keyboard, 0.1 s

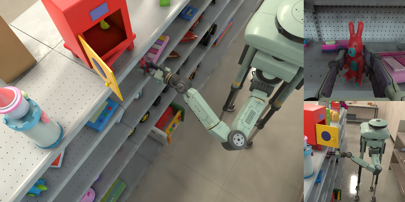R -125 1034 775, -82 5 56, 56 0 83, 37. Camera 1102, -7 88 48, 100 8 0

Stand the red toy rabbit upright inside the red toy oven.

> d15 r5 s12 x37
